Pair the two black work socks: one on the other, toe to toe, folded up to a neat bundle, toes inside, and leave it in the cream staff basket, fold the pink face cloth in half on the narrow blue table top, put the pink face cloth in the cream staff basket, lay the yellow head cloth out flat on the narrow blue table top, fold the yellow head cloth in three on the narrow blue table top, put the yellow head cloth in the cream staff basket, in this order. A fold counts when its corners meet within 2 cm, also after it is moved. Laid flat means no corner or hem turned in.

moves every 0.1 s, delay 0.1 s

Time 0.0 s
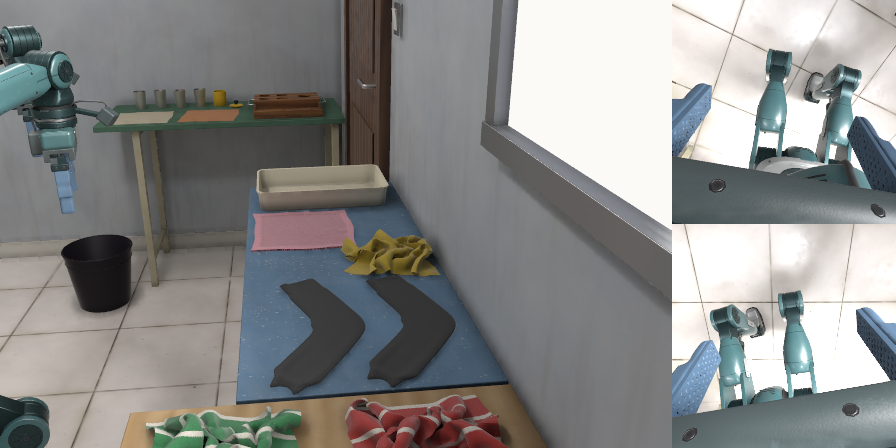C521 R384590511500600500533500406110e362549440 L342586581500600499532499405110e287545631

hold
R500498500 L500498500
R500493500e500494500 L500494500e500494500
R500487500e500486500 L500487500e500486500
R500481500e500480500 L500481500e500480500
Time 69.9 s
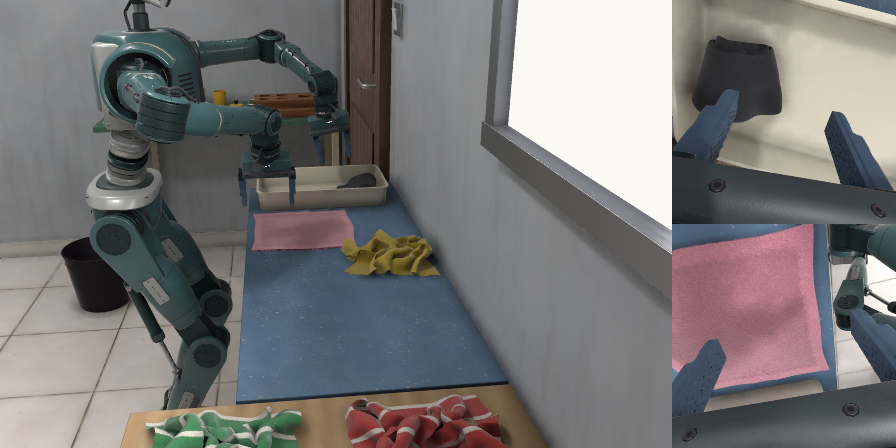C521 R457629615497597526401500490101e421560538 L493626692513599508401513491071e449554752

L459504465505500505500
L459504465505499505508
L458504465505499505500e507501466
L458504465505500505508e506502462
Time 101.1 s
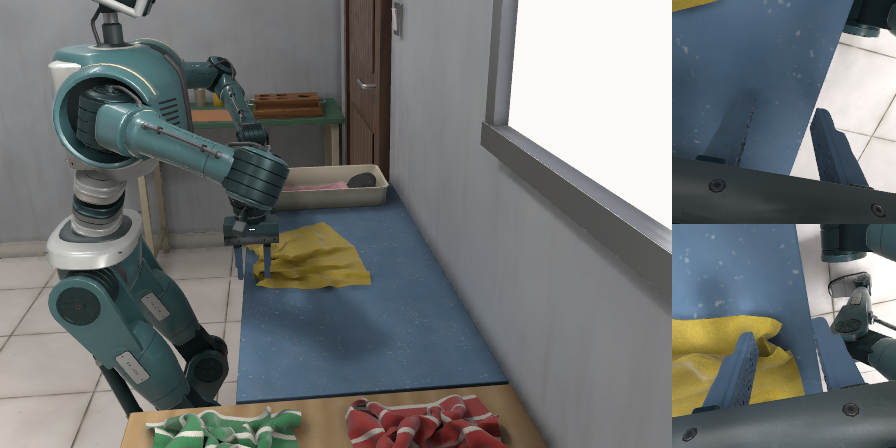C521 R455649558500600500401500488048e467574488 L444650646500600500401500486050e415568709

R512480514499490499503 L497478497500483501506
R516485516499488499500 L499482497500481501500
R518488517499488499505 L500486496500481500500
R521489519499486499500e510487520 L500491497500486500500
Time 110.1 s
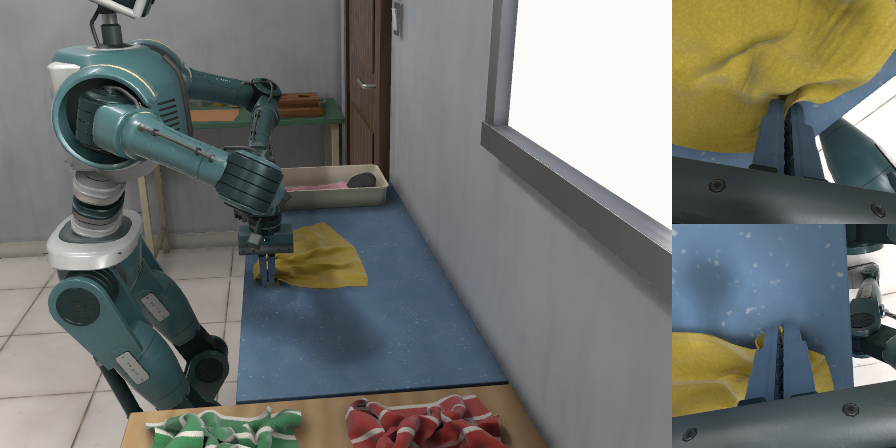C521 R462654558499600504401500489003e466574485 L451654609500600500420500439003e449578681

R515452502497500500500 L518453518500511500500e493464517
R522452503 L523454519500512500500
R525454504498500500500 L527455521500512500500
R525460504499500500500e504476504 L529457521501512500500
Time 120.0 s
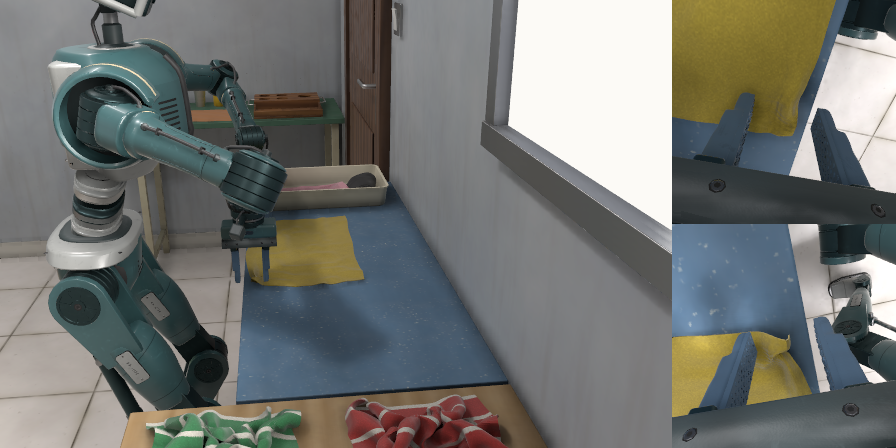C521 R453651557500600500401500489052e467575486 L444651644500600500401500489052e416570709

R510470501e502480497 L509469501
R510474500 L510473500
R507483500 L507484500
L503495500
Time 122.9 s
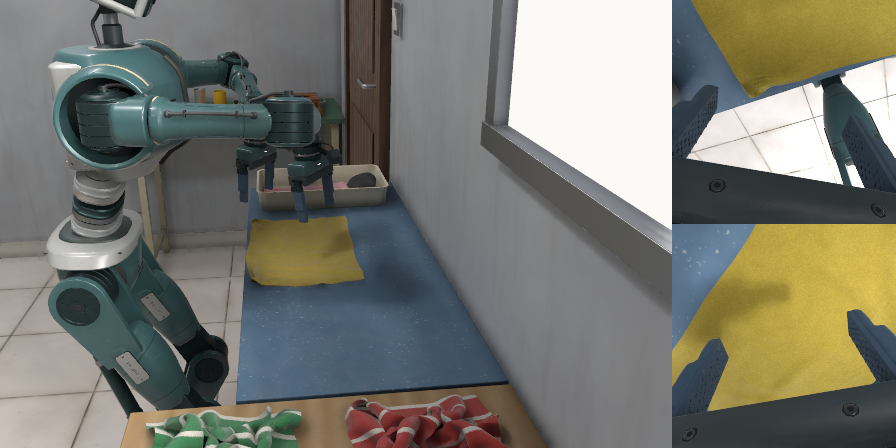C521 R488629597512599501449507415100e478560523 L446631637493600504457500410104e425564705

R507499519501490499500 L497498493500481502500
R507500519501490498500 L498498492500481502500
R507500521501489498503 L498498492500481502504
R507501525500487498500 L498498494500484501500
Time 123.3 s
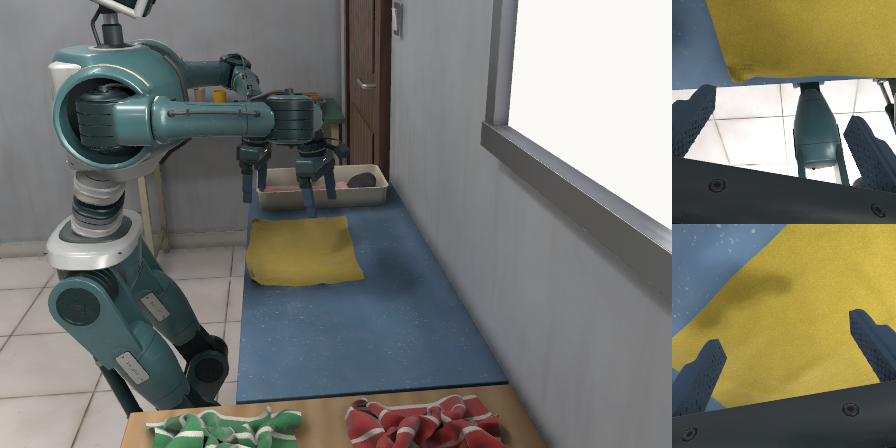C521 R490629606514599503462508408103e478561530 L445630634490599502484500401107e427565704

R507501530501485498503 L498499495500488501500
R508501534501483498500 L499499496500491501500
R509501536501481498500 L499499497500492501500e502497499
R509501537502481497500 L499499497500493500500
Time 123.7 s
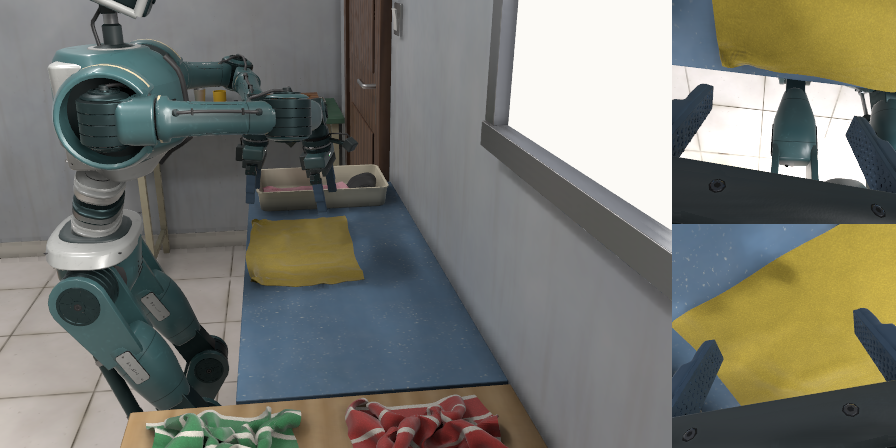C521 R494629618515599507484509402106e476562540 L444630631488599500501500400108e429566703

R509501536502482497504 L499499497500494500500
R507501530502485498500 L499500498500495501500
R505500524501488499500 L500500499500496501500
R503500513501493499500 L500500499
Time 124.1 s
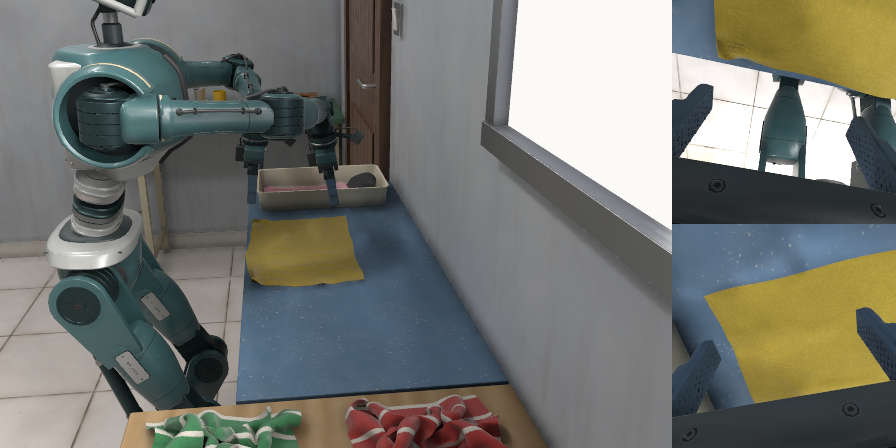C521 R497630632515598513509512401110e472564552 L444630631488599499510500400108e429565702

R501500505
R501500500
hold
R501501499500500500460 L500501499500500499460
R503509496498500499460 L502510494500500496460
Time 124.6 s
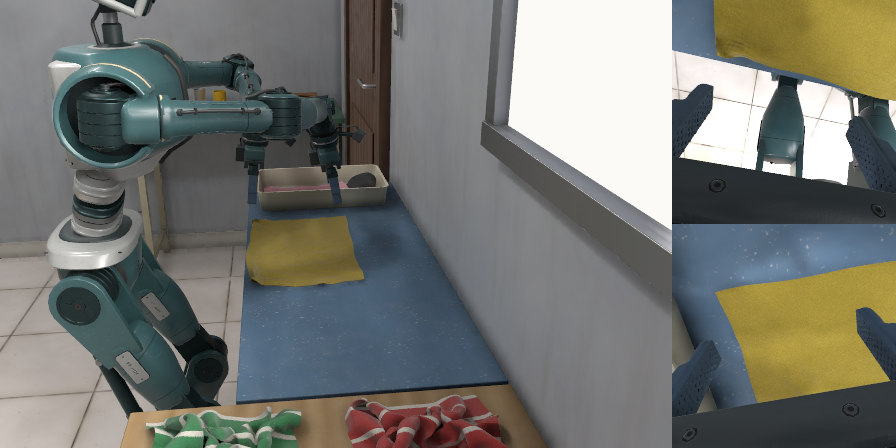C521 R497630635516598514513512402110e471564555 L444630630487599499511500401108e429565702

R506518493497501498460 L503518489501500493460
R507521492496501498460 L503521487501500492460
R507520493496501499460 L503519488500501492460
R506520493497501499460 L503520489500501492460
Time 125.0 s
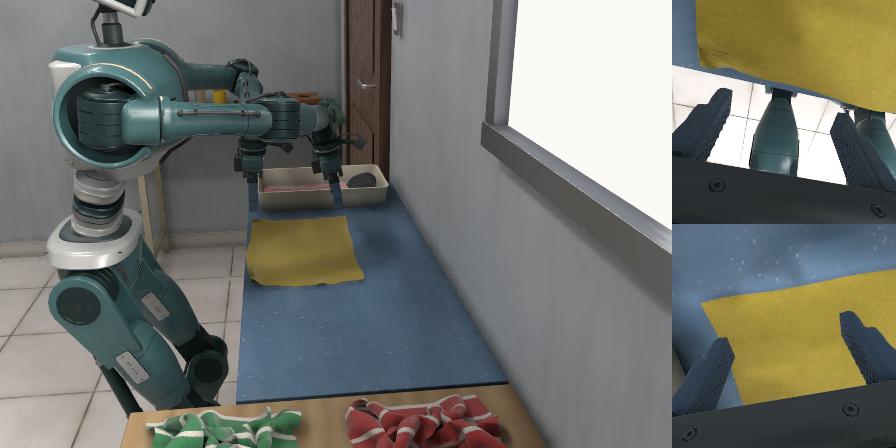C521 R499635632518598510512508401081e470567556 L445636627496600500511501401076e433569699

R506521492497501499460 L503522488501500491463
R507523492496501498467 L504523488501500492500
R506524493 L503523489500500493500e509514488
R504524495498501499500 L502524493500500495500
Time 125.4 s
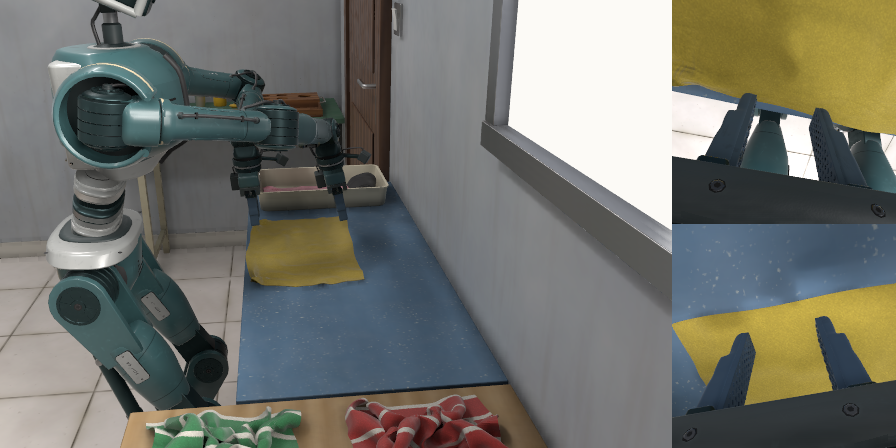C521 R502644629519598505511503401045e469571558 L447645622508600501510500401040e437576695

R504523496498501499500 L502523495500501496500
R502520499 L501520497
R500516499 L500517498500500499500
R500509498 L500510498
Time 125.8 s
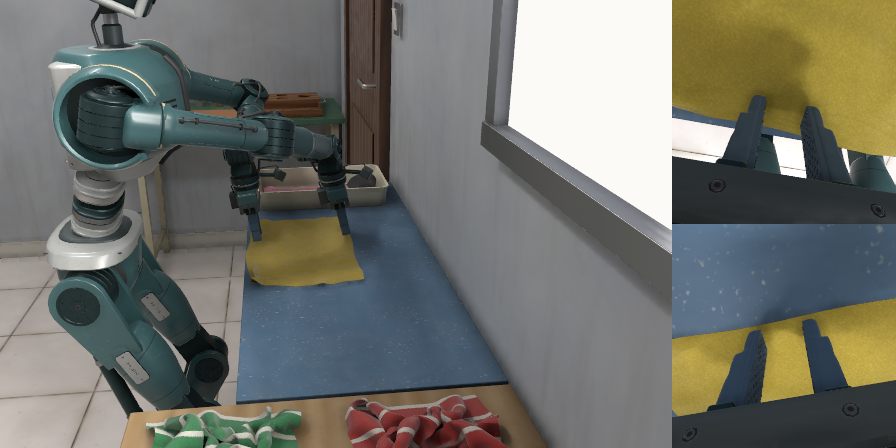C521 R504654627521598502510500401030e466577560 L448654619513599501510500400030e438581691

R500506495500500500490 L500506496500500500490
R501506494 L501506495500500500490
R501506493500500501490 L501506495500500501490
R500506494500500501490 L500506496500500501491
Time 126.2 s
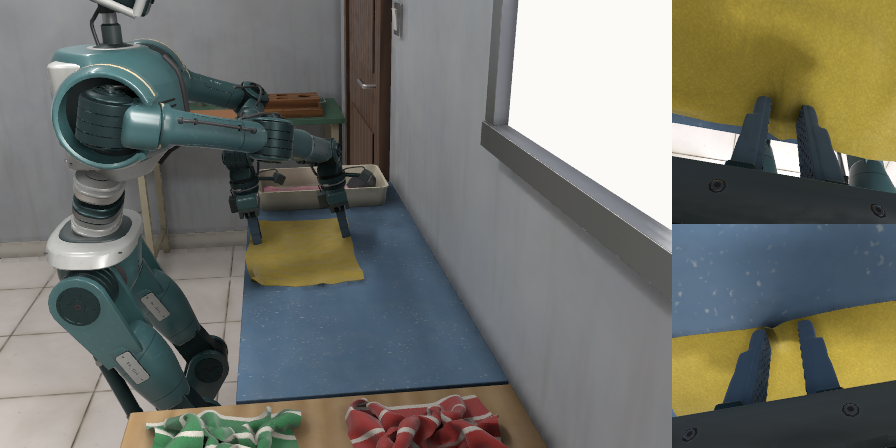C521 R504655626522598502510500401021e467577559 L448655618514599502510500400020e439583690

R501506493499500501491 L500506495499500500492
R500505495500500501494 L500505497500500500494
hold
R501504498
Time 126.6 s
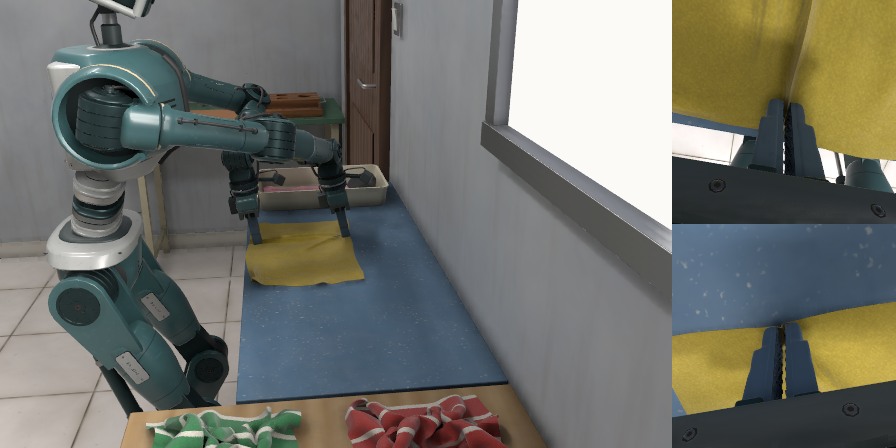C521 R504655625521598503511500401003e468577557 L448655616515599502510500400003e441584688

hold
hold
R502493489500500500500 L501492492501499501500
R503481479501500500500 L502480482502499501500
R505473467503500500500 L503473469503499501500e528494466
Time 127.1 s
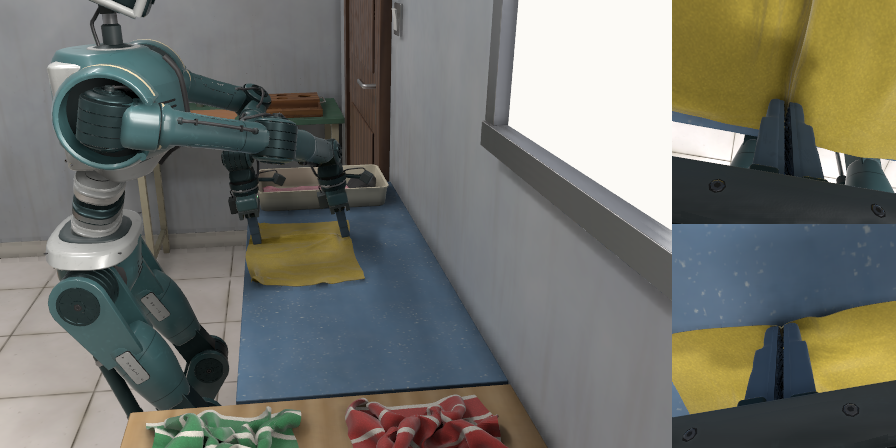C521 R503654623520598503511501401003e469576555 L448654615514599502510501401003e442584687

R504473459505499501500 L502474461504499501500e532494454
R505480453506499501500 L503480456505499500500
R505487450505499501500 L504488453506499500500
R505494449505499501500 L504495452506499501500
